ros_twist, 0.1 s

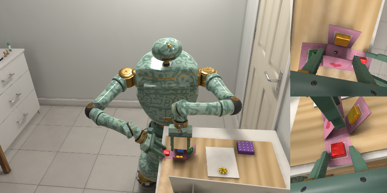R 580 -9 25, 5 78 -62, 100 -6 0, 47. L 600 77 65, 24 -1 -97, -8 -100 -1, 65. Base. Camera 1632 53 1005, -85 -11 -52, -9 99 -5

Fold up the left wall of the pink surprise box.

right_twist: {linear: {x: 0.000, y: 0.000, z: 0.000}, angular: {x: 0.00, y: 0.00, z: 0.00}}
right_gripper: {position: 0.047}
left_twist: {linear: {x: -0.005, y: 0.000, z: -0.007}, angular: {x: -0.04, y: -0.40, z: -0.06}}
left_gripper: {position: 0.060}
cmd_vel: {linear: {x: 0.000, y: 0.000}, angular: {z: 0.00}}
